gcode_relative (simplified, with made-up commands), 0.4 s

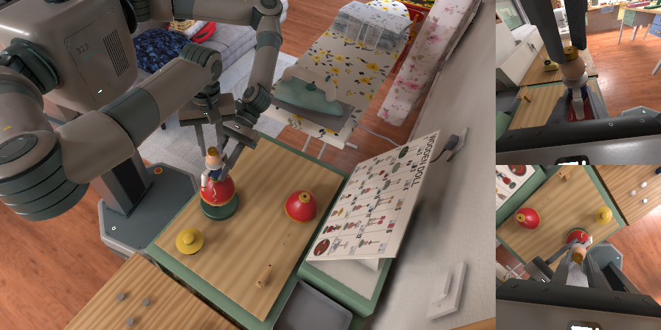R 515 -100 1066, 0 0 -100, -83 -56 0, 33. L 515 -99 955, -15 -86 -49, -98 17 0, 38. Base. Camera 802 -530 1664, -24 56 -80, 92 40 1

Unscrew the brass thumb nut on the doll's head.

T1 G91 G1 X0.2 Y-0.2 Z-0.4 A0.3 B-0.4 C-48.8 S33.4
T2 G91 G1 X0.0 Y0.0 Z0.0 A0.0 B0.0 C0.0 S28.9
